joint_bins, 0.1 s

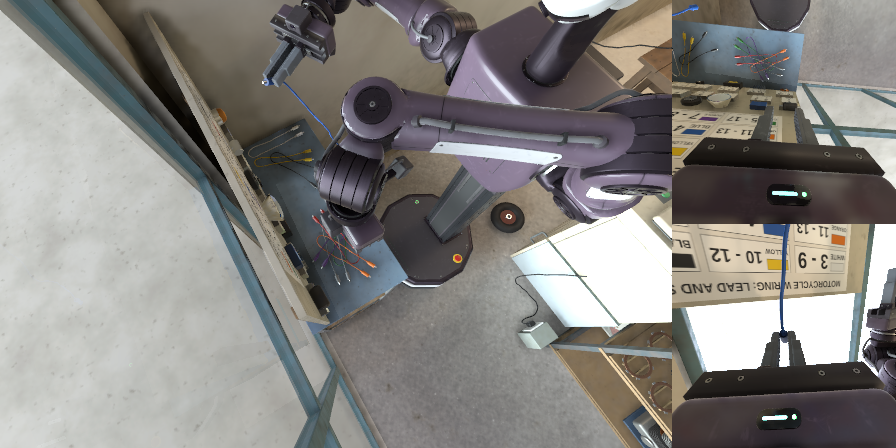R joints 23 80 26 134 -57 -3 114, 491 -238 666, 89 43 -17, -43 90 0, 11. L joints 152 -1 -137 72 -77 71 143, 507 66 578, 0 1 -100, 0 100 1, 30. Torso joints 858. Base. Camera 596 208 1125, -12 -29 -95, -87 50 -4

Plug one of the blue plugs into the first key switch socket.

128 128 128 128 128 128 128 0 128 128 128 128 128 128 128 69 128 128 128 128
